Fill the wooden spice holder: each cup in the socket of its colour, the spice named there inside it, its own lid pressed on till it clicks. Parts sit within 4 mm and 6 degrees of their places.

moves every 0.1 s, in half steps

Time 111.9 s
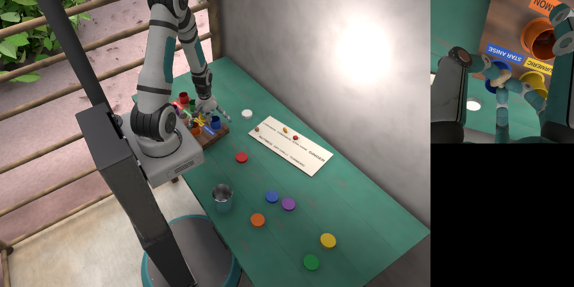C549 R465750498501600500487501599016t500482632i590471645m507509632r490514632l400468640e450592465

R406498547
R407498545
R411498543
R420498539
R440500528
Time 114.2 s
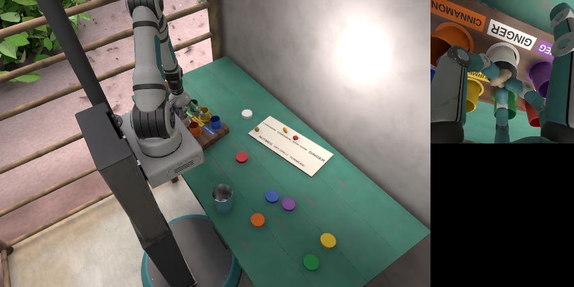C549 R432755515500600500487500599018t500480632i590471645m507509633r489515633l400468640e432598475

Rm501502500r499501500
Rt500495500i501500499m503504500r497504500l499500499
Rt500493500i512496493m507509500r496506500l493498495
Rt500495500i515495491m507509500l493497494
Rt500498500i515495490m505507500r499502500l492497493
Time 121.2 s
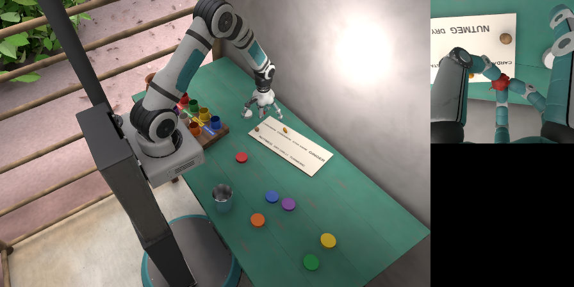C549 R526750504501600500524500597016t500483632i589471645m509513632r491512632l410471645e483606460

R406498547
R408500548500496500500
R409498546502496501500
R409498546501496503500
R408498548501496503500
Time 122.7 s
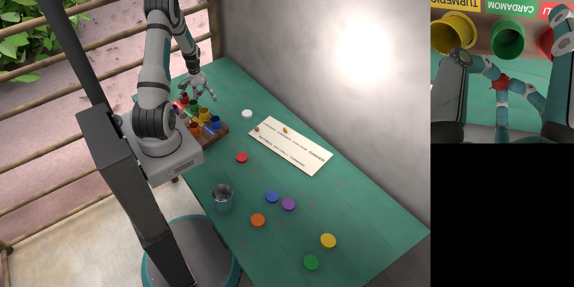C549 R451750544501600499514501599016t500483632i589471645m509513632r491512632l411471645e442607482

R410498544501498503500
R416498542502496501500
R430496536
R452498524
R474498512
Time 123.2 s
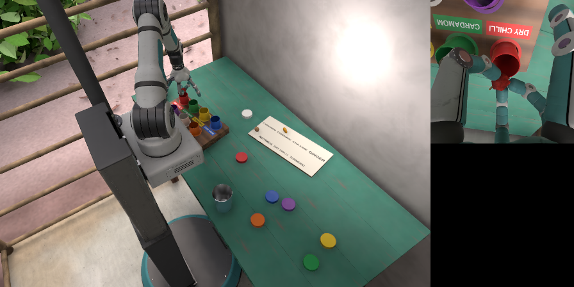C549 R430750555500600500512500599016t500483632i589471645m509513632r491512632l411471645e431611486

R489498502
R498498499
hold
hold
R501512498t500502499m499497498r501498498
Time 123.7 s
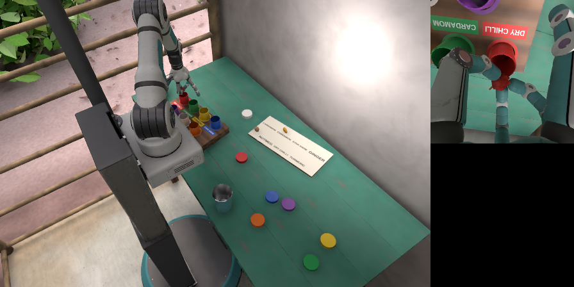C549 R429750556500600500512500599016t500483632i589471645m509513632r491512632l411471645e431612486

R501524498500498500500t500499500m500499500r500499500
R501524498m500501500r500501500
R500516500m500501500r499501500
Rt500500499m501501500r499501500
Rt500499500m501501500r499501500
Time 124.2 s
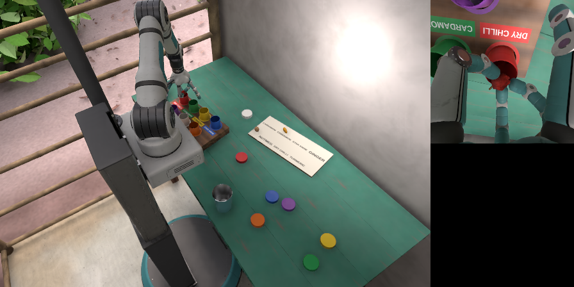C549 R429755556500600500511500599020t500481632i589471645m510514633r490514633l411471645e431616488

Rt500495500i502499499m504505500r497504500l498499499
Rt500491500i512496494m505507500r495507500l488496493
Rt500494500i513496492l487495492
Ri513496492l487496492
Ri512496491m501501500r499502500l489496492
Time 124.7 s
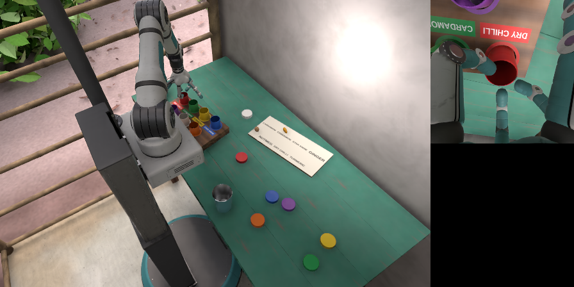C549 R429755556500600500511500599036t500474632i602467638m515521633r485520633l398467638e431616488

Ri510497492l490497492
Ri507498494
R503498495500502500500t500502501m499498500r502498500l495498496
R519492486500506500500t500501500m500499500r501500500
R541488476500510500500t500503499i499500500m498498499r502498499l501500501
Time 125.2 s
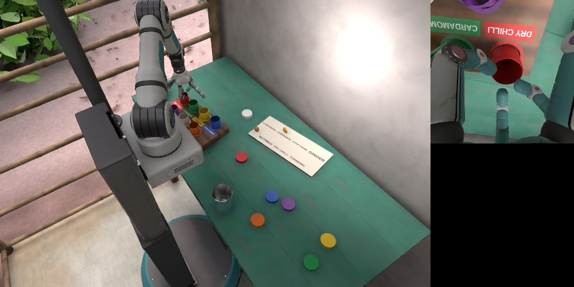C549 R432754554500600500514500599034t500475632i613464629m515520633r486520633l387463629e432615488

R568488465500514500500t500501500i500500499m499499500r501499500l500501500
R588492454500516500500i501500499r500499500l500500499
R598494451500520500500t500502499i499500501m499498499r501498499l501500501
R599498449501522498500t500501500i501500500m499499500r501499500l499499499
R599498449501522498500r500499500
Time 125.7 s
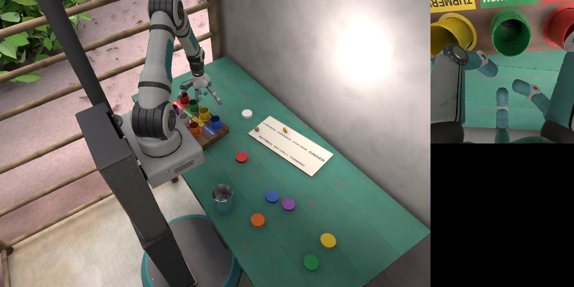C549 R455753544500600500530500595030t500477632i612464630m513518632r487518632l388463630e444609483

R597498448500524500500t500502499i498501502m499498499r501498499l502501502
R597498448498526499500t500500501i499500500m500499500r500500501l499500500
R599498449498526499500t500502499i499500501m499498499r501499499l501501501
R599498449500528500500t500500501i502499498m500501501r500501501l499500499
R599498449501528498500
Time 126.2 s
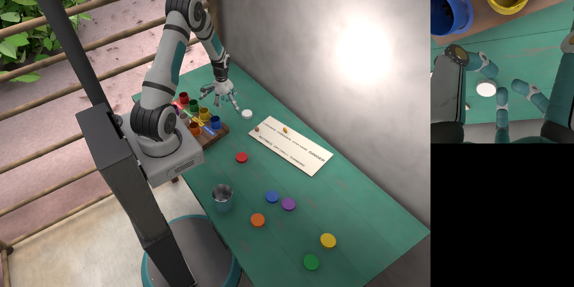C549 R483753531499600500553501585027t500478632i613463629m512517632r487517632l390464632e460607477

R599496449499528497500l496499496
R598496451498528499500i502499498
R598498451500528500500
R597500448501528498500
R597498448499528497500i500500499
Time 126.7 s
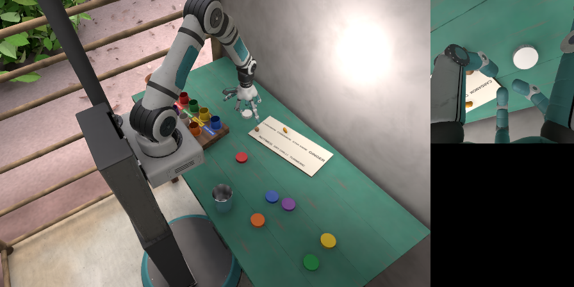C549 R510753517499600500574500568028t500478633i613463629m513518633r487518633l389464631e475608469

R598496451498528499500
R599498449500526500500i500500499
R599500449501524498500i502499498
R597500448499522497500i502499498
R596502450498522499500
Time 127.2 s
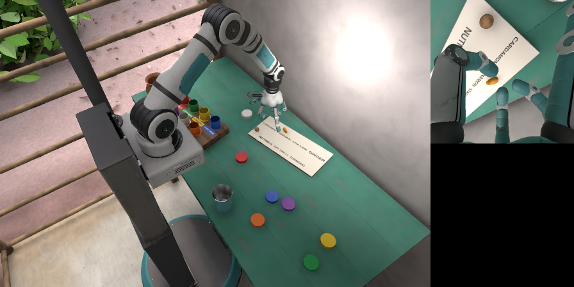C549 R541754503500600500589500546028t500478633i610464632m513518633r487518633l389464631e488613461

R591512454500520500500i504499496
R580520461501516498500i504499496
R552524471501514498500
R525524483500512500500
R510514492
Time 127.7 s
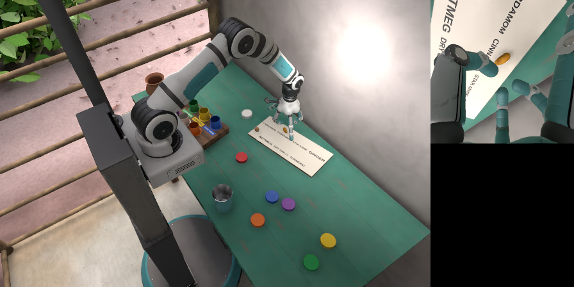C549 R556760495499600500594501533028t500478633i610464632m513518633r487518633l389464631e498622456

hold
hold
hold
hold
R498512499t500501500i503499497m500499500r500499500l498499498
R500528500i504499496l497499497
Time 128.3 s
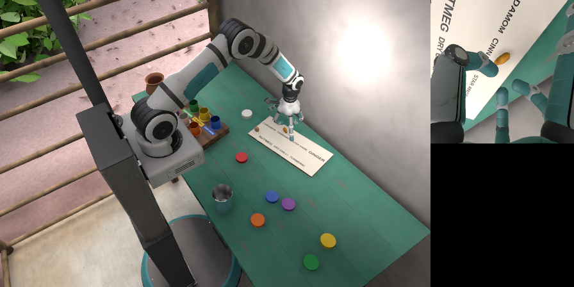C549 R557761495500600500594500533028t500478633i610464632m513518633r487518633l389464631e499623456

R500540500
R500546500l498499498
R498544499
R499534497501500498500t500502500i502499498m499499500r501499500l499499499
R499524497t500505500m497496500r503496500
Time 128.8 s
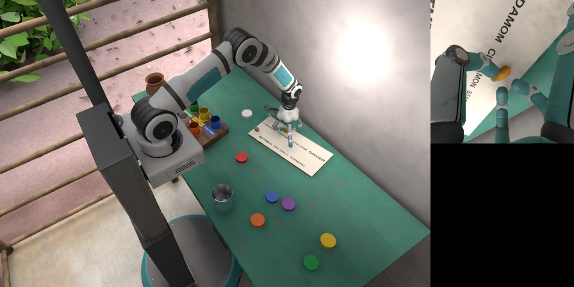C549 R557773496500600500594500533026t500479633i610464631m512517633r487517633l387463629e502632458

R499516497t500505500r503496500
Rt500505500m497496500r503496500
Rt500505500m497496500r503496500
Rt500505500m497496500r503496500
Rt500505500m497496500r503496500
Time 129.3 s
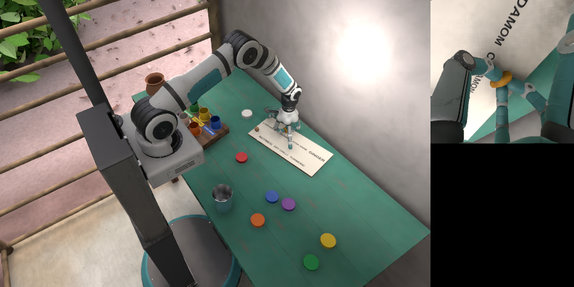C549 R557775496500600500594500533013t500486633i611464631m509512633r491512633l387463629e502634459

Rt500501499m499499499r501499499
Rt500503496i501500499m498497496r502497496l502501502
Rt500505495i497501503m497496495r503495495l505502505
Ri494502505l507502506
Ri493502506m498496497l507502506
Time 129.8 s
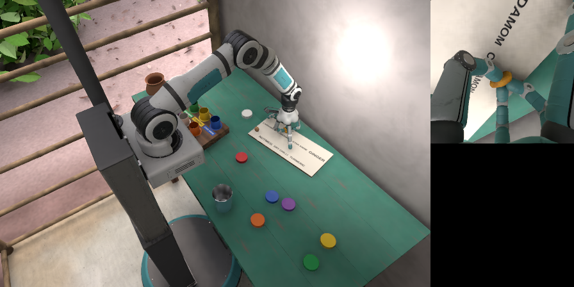C549 R557775496500600500594500533011t500487633i609465633m508511632r492511633l390464632e502634459

R497486498500494500500i494502505l506502505
R497472498500488500500i494502504l506502505
R493452500500484500500
R486436500500482500500
R476428504500478500500i496502503l502501501
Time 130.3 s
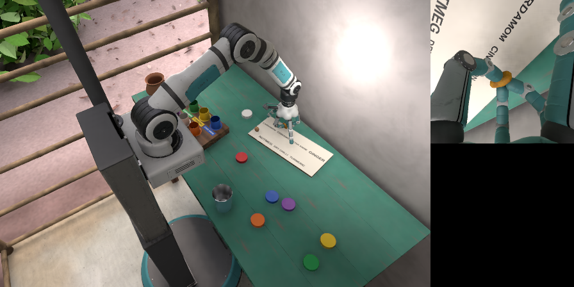C549 R555765496500600500590500544011t500487633i599468640m508511632r492512633l399467639e499626458

R465430506500476500500i495502503r502495496
R450440511500474500500l502501501
R438452515500472500500i498500501l504501502
R430468517499470502500i498501501l505502503
R424480518499468502500
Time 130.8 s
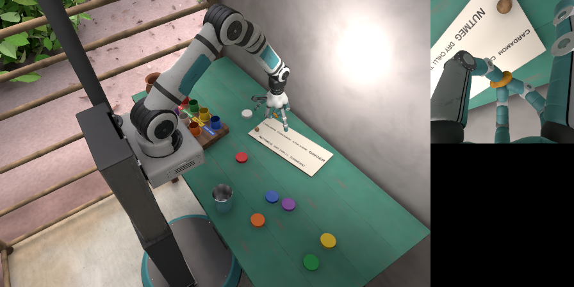C549 R541751500501600500575500566011t500487633i594469643m508511632r492512633l404469642e489611458

R423490517500466500500l504501502
R423494517500466500500i498500501
R422498519500466500500i498500501l503501501
R422498519501466503500r502494495l503501501
R422498519501464503500
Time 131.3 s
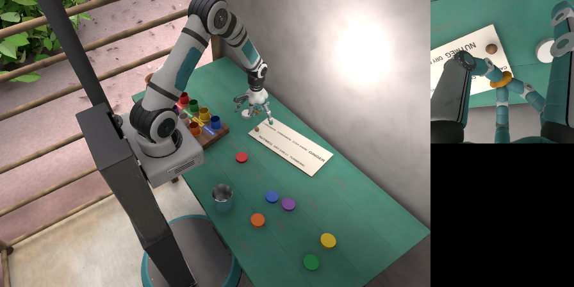C549 R519750506500600500550500587011t500487633i592470644m508511632r492511633l409470644e479604462

R422498519500464500500
R422498519500464500500
R422498519500464500500
R424498518502466501500
R423500517501466503500
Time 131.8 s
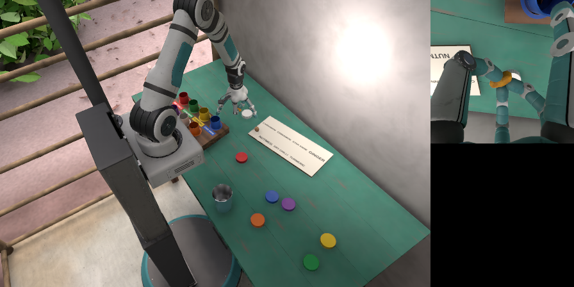C549 R498750512501600500518500598011t500487633i591470645m508511632r492511633l410471645e468600467

R422498519499468502500
R422498519500468500500
R422498519500470500500
R422498519502472501500
R423498517502472501500m499496498l501500500
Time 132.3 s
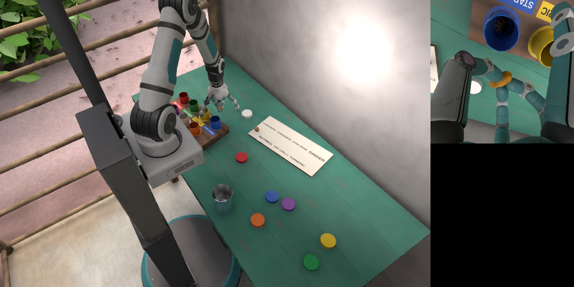C549 R476750518501600500488500599011t500487633i591470645m508511632r492511633l410471645e456598471

R425498516500474500500
R433498516499478502500
R444498514501480503500
R460498507502482501500
R473498504500486500500
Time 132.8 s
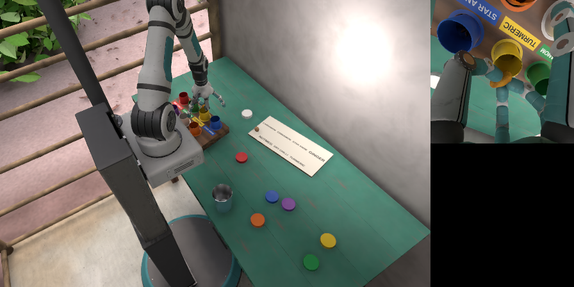C549 R459750522500600500467500594011t500487633i591470645m508511633r492511633l411471645e447598473

R487498501500492500500
Rr501494496
hold
hold
R499512497t500503498m499498499r501497498
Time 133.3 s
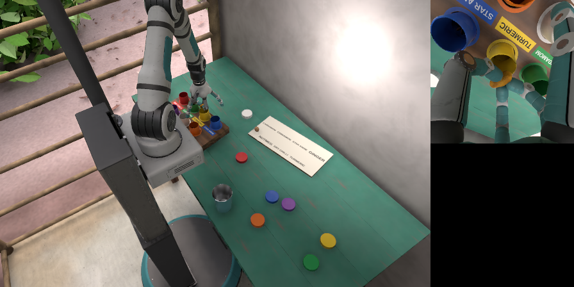C549 R458750522500600500464500593011t500487633i591470645m508511633r492511633l411471645e446598474

R499524497t500500499m500499500r501500500
R499524497t500499500m500501500r500501500
R499516497t500499500m501501500r499501500
Rt500499500r499501500
Rt500498500i501500499m501501500r499502500l498500499
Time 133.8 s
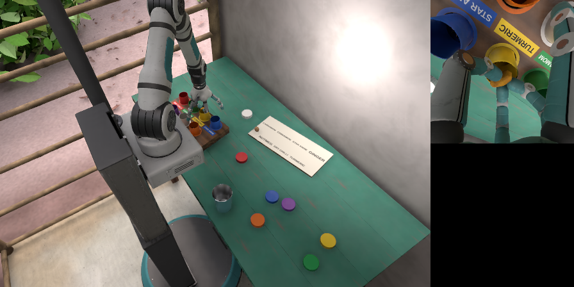C549 R458755522500600500464500593014t500486633i591470645m509512633r491512633l411471645e447602477

R499498497t500495500i504499498m503504500r497504500l496499498
Rt500492500i512496492m505506500r495506500l486496493
Ri513496492r496505500l486495492
Ri513496491l485495490
R502498497t500499500i510497492m500501500r500501500l489496491
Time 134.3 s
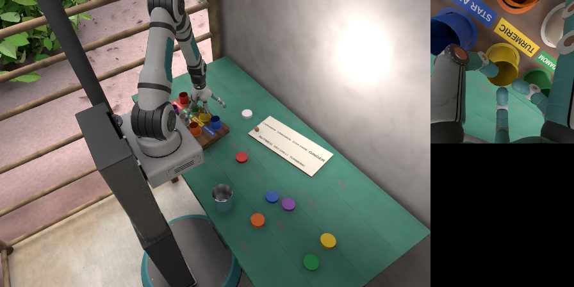C549 R458755522500600500464500593029t500477633i605466636m513518633r487518633l396466636e447602477

R515492495t500497500i507498494m502503500r498503500l492497493
R534486491t500495500i505498496m503505499r497504500
R562488488t500495500r497504500l497499498
R585494486
R596496483i501500499
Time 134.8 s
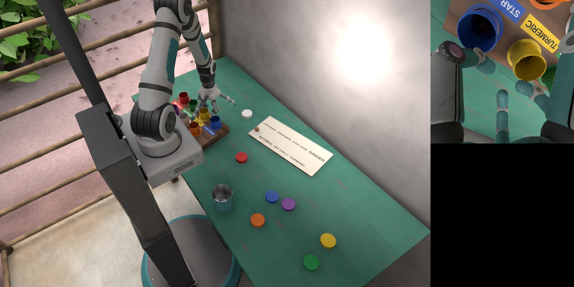C549 R471754521500600500463500593039t500472633i611464631m516522632r484522633l387463629e454601474

R597496479
R595498473
R596498469
R592498459
R590498456
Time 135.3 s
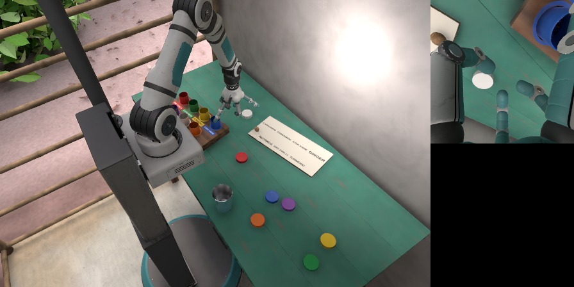C549 R498753513500600500463500593040t500472633i611464631m516523632r484523633l387463629e469603469

R586500451
R584502447
R577510450
R566520457
R542526472500500500500
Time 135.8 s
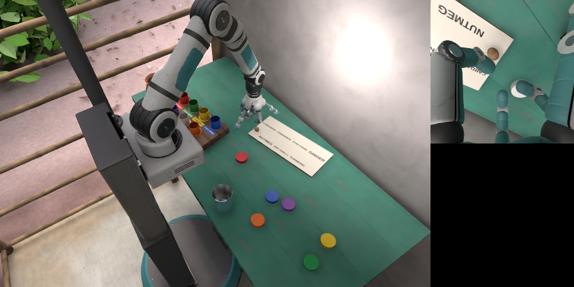C549 R520756501500600500464500593040t500472633i611464631m516523632r484523633l387463629e482607462

R519526486
R504516493
hold
hold
hold
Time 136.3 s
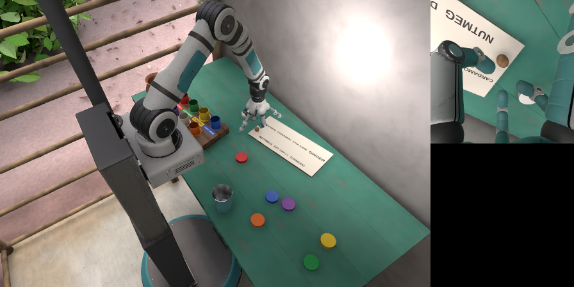C549 R522760499500600500463500593040t500472633i611464631m516523632r484523633l387463629e485610462

R499512497
R498526499
R496540500
R497546498
R499542497
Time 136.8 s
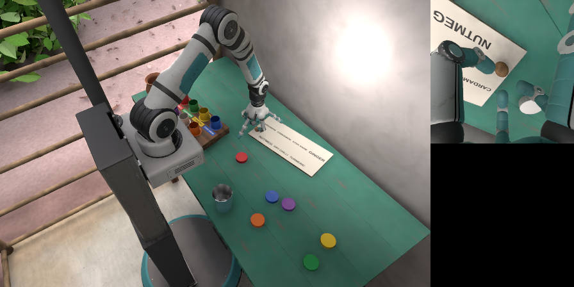C549 R522769499500600500463500593040t500472633i611464631m516523632r484523633l387463629e487616465

R499534497t500502500m499499500r501498500
R499524497t500505500m497496500r503496500
R499514497t500505500r503496500
R499506497t500505500m497496500r503496500
Rt500504500m497496500r503496500
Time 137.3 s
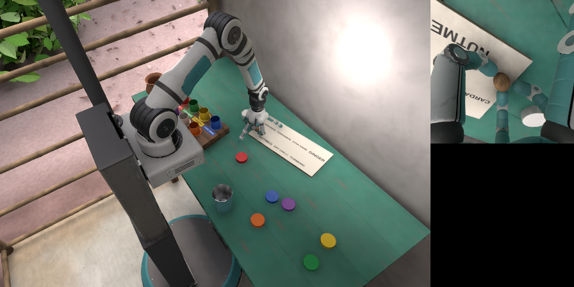C549 R522775499500600500463500593030t500477633i611464631m514519632r487519633l387463629e489621467

Rt500504500m497496500r503496500
Rt500504500m497496500r503496500
Rt500504500m497496500r503495500
Rt500499500m497496500r500499499
Rt500501499i501500499m499499499r501498498l501501501
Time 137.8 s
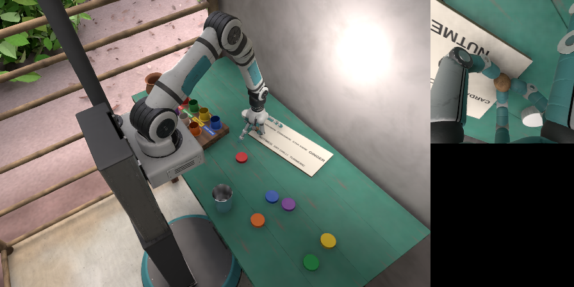C549 R522775499500600500464500593021t500482633i611464631m511515633r489515634l387463629e489621467

Rt500504496i499500501m499498497r502497496l503501503
Rt500505497i495501504r503497498l506502505
Ri494502505l506502505
Ri494502505m498498499l506502505
Ri494502505l506502505
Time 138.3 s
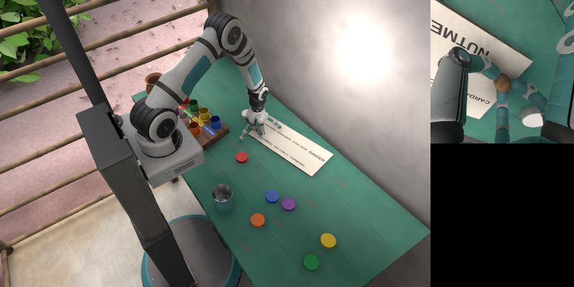C549 R522775499500600500464500593020t500482632i605466636m511514632r490514633l394465635e489621467

R498494499i495502504l506502505
R498478499500502500500i497501502m498498498l506502504
R494458498
R485430502500502500500
R471412508500502500500l504501502
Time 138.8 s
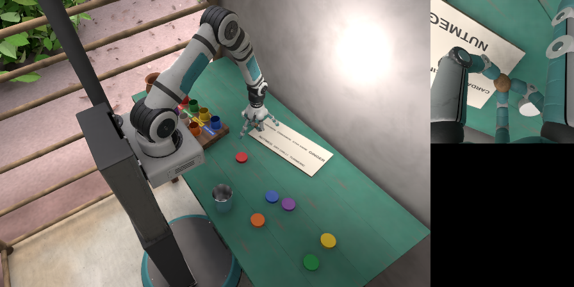C549 R521766500500600500465500594020t500482632i598468641m511514632r490514633l402468640e486614465

R449416513500504500500l505502503
R429430519500504500500t500504498i503499498m497497498r502496497l505502503
R413452525500504500500l504502502
R405474527500504500500t500505497i502499498m497497497r503496497
R402490527501504503500l503501501
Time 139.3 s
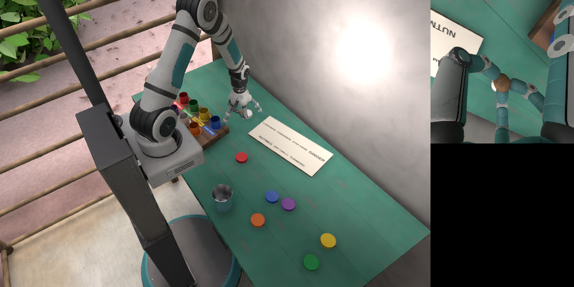C549 R500750506501600500468501595019t500482632i599468641m510514632r490514632l408471644e470599464

R401496529501504503500l503501501
R399498528500504500500
R398498530500504500500
R399498528502506501500
R401498529502506501500
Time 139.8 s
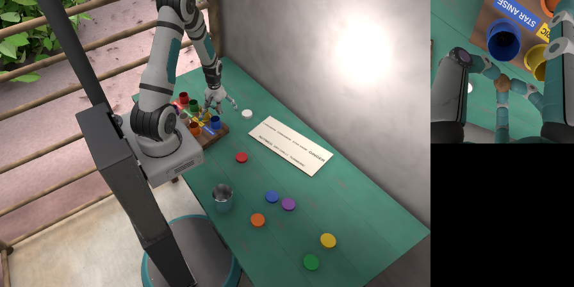C549 R472750515501600500473500596019t500482632i595469643m510514632r490514632l411472645e455597470

R399498528
R399498528501504503500
R399498528501506503500
R399498528
R398498530500504500500
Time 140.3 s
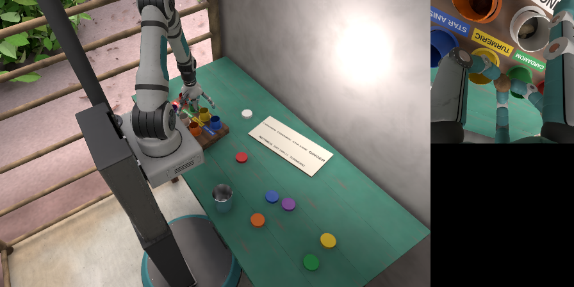C549 R444750523500600500477500597019t500482632i595469643m510514632r490514632l411472645e439597474

R401498529
R406498528502502501500
R416498524502504501500
R435498516
R457498511
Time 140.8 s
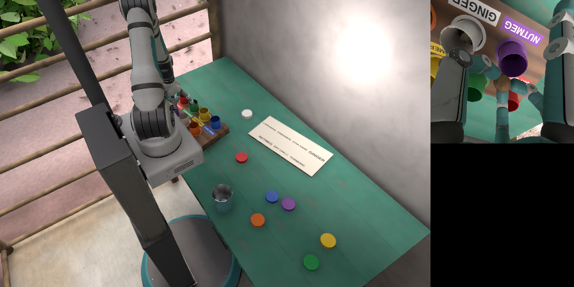C549 R420750530501600500480500598019t500482632i595469643m510514632r490514632l411472645e425600477

R480498506501500503500
hold
hold
hold
hold
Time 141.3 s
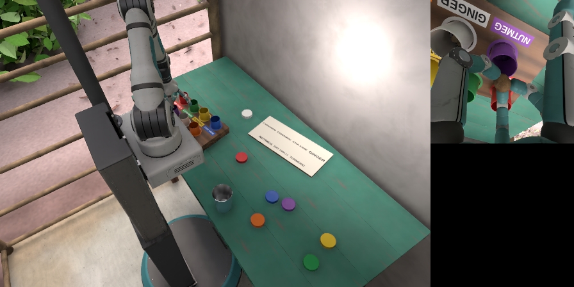C549 R418750531500600500480500598019t500482632i595469643m510514632r490514632l411472645e424600477

R498512499t500502498i503499499m498499499r501498498
R498526499t500499500i501500500m500499500r500499500
R500526500m501500500r500501500
R500516500i498501501m501501500r500501500
Rt500499500r499501500
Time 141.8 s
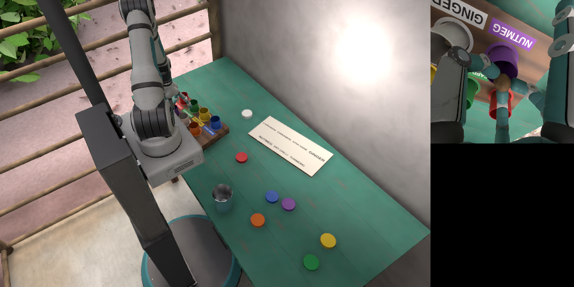C549 R417755532500600500480500598022t500481633i595469643m512515632r489515633l411472645e424604480

R499500497i501499499m501502500r499501500l498499499
Rt500495500i503499498m503504500r497505500l494498497
Rt500493500i511496493m504506500r495506500l488496493
Ri512496491l487496492
Ri511497492l488496492
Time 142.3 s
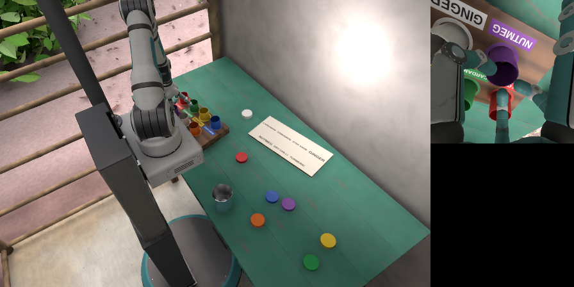C549 R417755532500600500480500598035t500474633i603466638m515520632r485521633l401468639e423604480

Ri509497492l491497493
Rl493497494
Ri503499497l495498496
hold
Rl497499498
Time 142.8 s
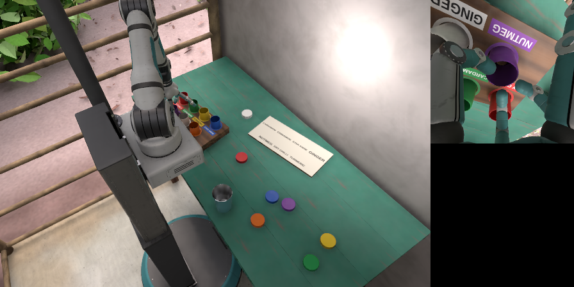C549 R417755532500600500480500598038t500473633i609464632m516521632r484522633l389464631e423604480

Rl498499498
R502494497i504499496
R502480497
R504468490
R510466480
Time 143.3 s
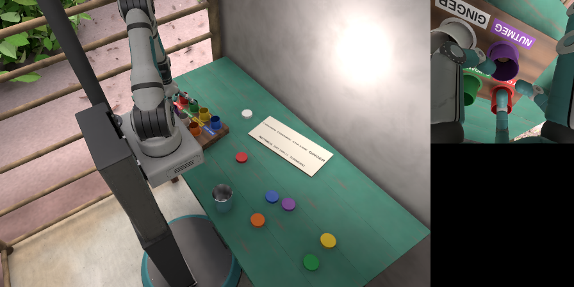C549 R418751530500600500480500598038t500473633i610464632m516521632r484522633l388463629e424601478

R518472471
R520486472
R515496476
hold
hold
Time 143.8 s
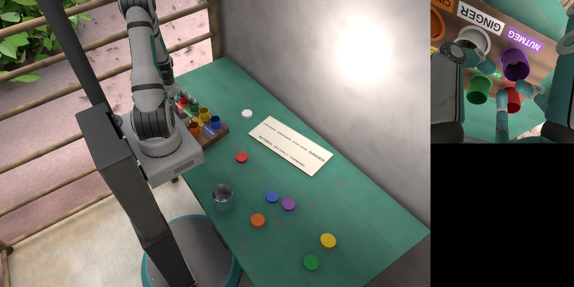C549 R422748525500600500480500598038t500473633i610464632m516521632r484522633l388463629e426597474

Rm500501500
Rt500496503i502499498m503504504r498504503l502501502
Rt500481512i494502505m512517513r489516513l509503508
Rt500458516i484505511m525535516r475535516l518506513
Rt500450510i478507513m530542510r469542510l523508515
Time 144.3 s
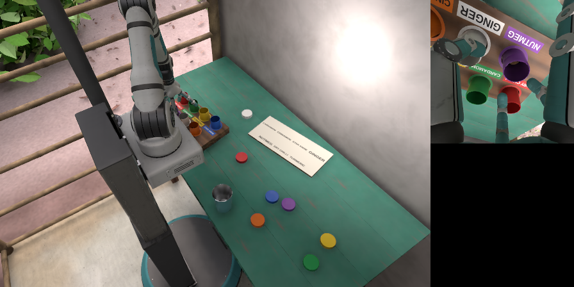C549 R421748525500600500480500598099t500442648i598468641m534547649r466546649l400467639e426597474

Rt500463502i483505508m525534501r475534500l518506510
Rt500477497i491503503
hold
Rr498503499
hold
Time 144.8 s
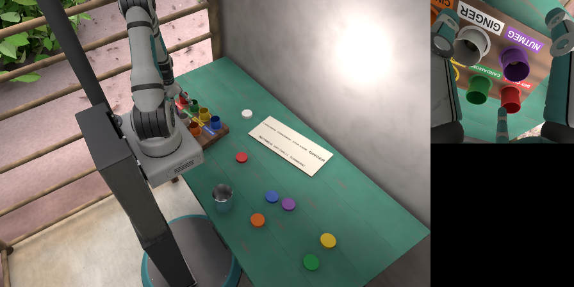C549 R421748525500600500480500598158t500410647i586472647m553572647r447573646l414472646e426597474

R502498497t500502500i499500500r501499500l502501501
R513498487t500508500i496502500m498497500r503496500l505502501
R527498472t500511500i493503500m496494500r505493500l508503501
R547498452t500511500i491503500m494492500r506492500l510503500
R567498436t500508500i490503500m494492500r506492500l510503500
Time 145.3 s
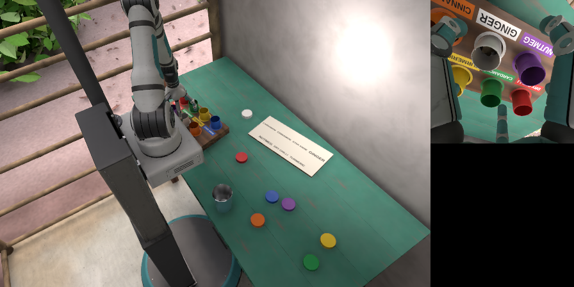C549 R427748520500600500480500598145t500421647i578475647m548566647r453565647l422475647e429595472

R577498428t500506500i490503500m494492499r506492500l510503499
R579498425t500504500i490503500m494492500r506492500l509503500
R580498423t500504500i490503500m494492500r506491500l510503500
R580498423t500505500i490503500m494492500r506491500l510503500
R578500422t500507500i489503500m494491500r507491500l510503500
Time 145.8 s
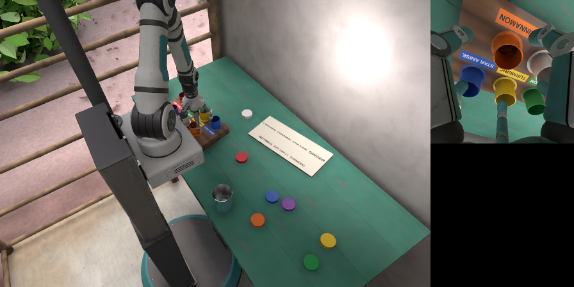C549 R452748498499600500480500598115t500431647i561480647m538552647r463551647l439480647e443590465

R580498423t500508500i489504500m494491500r507491500l510503500
R580498423t500508500i489504500m493491500r507491500l511503500
R578498422t500508500i489504500m493491500r507491500l511504500
R577500421t500508500i489503500m493491500r507490500l511504500
R575500420t500508500i495501500m496495500r503496500l505502500
